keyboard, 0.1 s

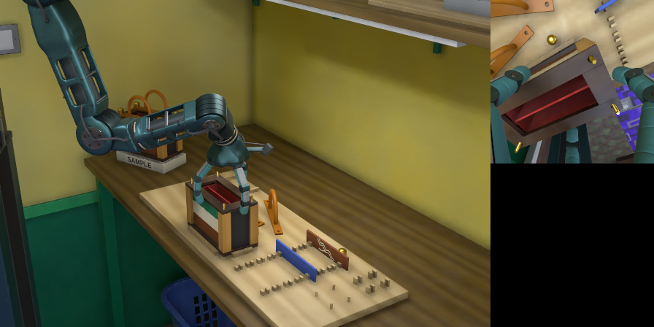R -43 670 1370, 0 100 -1, -47 -1 -88, 117, tips 0 -68 153, 57 33 153, -58 34 152. Base. Camera 813, 0 39 92, 100 1 0

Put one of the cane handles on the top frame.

> r5
